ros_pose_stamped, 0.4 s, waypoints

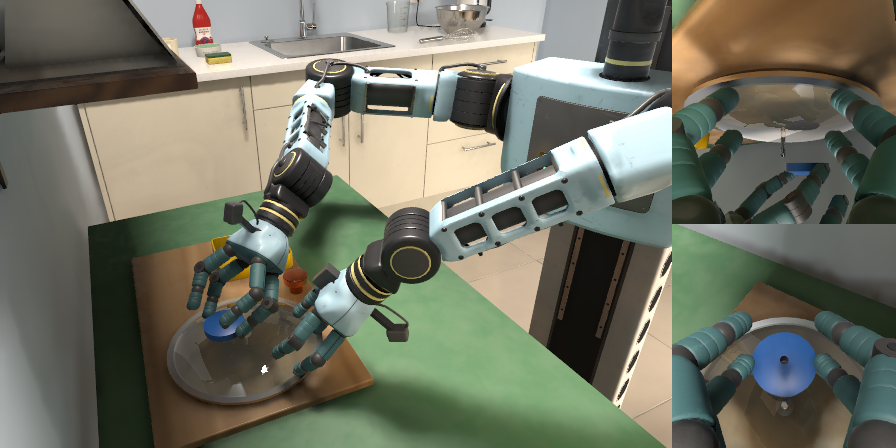R 653 -222 99, 80 15 -57, 19 -98 0, 43, tips 19 -30 131, 19 30 131, -19 32 131, -19 -32 131. L 572 -157 48, 35 -55 -76, 84 54 0, 64, tips 18 41 131, 19 -40 131, -19 -42 131, -19 41 131. Base. Camera 884 266 512, -59 -65 -48, -73 68 -2
right_pose: {position: {x: 0.6532, y: -0.2218, z: 0.0990}, orientation: {x: -0.883, y: -0.082, z: -0.459, w: 0.044}}
right_gripper: {position: 0.0434}
right_thumb: {thumb_x: 0.0190, thumb_y: -0.0300, thumb_z: 0.1306}
right_index: {index_x: 0.0186, index_y: 0.0296, index_z: 0.1310}
right_middle: {middle_x: -0.0186, middle_y: 0.0317, middle_z: 0.1309}
right_ring: {ring_x: -0.0186, ring_y: -0.0316, ring_z: 0.1310}
left_pose: {position: {x: 0.5720, y: -0.1570, z: 0.0482}, orientation: {x: 0.451, y: 0.823, z: -0.167, w: 0.302}}
left_gripper: {position: 0.0644}
left_thumb: {thumb_x: 0.0181, thumb_y: 0.0409, thumb_z: 0.1308}
left_index: {index_x: 0.0186, index_y: -0.0397, index_z: 0.1307}
left_middle: {middle_x: -0.0186, middle_y: -0.0416, middle_z: 0.1310}
left_ring: {ring_x: -0.0186, ring_y: 0.0415, ring_z: 0.1308}
base: {forward: 0.0000, left: 0.0000, turn_left: 0.000}

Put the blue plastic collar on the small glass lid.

right_pose: {position: {x: 0.6430, y: -0.2239, z: 0.0981}, orientation: {x: -0.884, y: -0.082, z: -0.459, w: 0.044}}
right_gripper: {position: 0.0433}
right_thumb: {thumb_x: 0.0190, thumb_y: -0.0302, thumb_z: 0.1307}
right_index: {index_x: 0.0186, index_y: 0.0295, index_z: 0.1311}
right_middle: {middle_x: -0.0186, middle_y: 0.0157, middle_z: 0.1279}
right_ring: {ring_x: -0.0186, ring_y: -0.0156, ring_z: 0.1280}
left_pose: {position: {x: 0.5723, y: -0.1571, z: 0.0395}, orientation: {x: 0.453, y: 0.823, z: -0.164, w: 0.301}}
left_gripper: {position: 0.0677}
left_thumb: {thumb_x: 0.0185, thumb_y: 0.0420, thumb_z: 0.1311}
left_index: {index_x: 0.0186, index_y: -0.0406, index_z: 0.1312}
left_middle: {middle_x: -0.0186, middle_y: -0.0408, middle_z: 0.1310}
left_ring: {ring_x: -0.0186, ring_y: 0.0418, ring_z: 0.1308}
base: {forward: -0.0004, left: -0.0005, turn_left: -0.001}
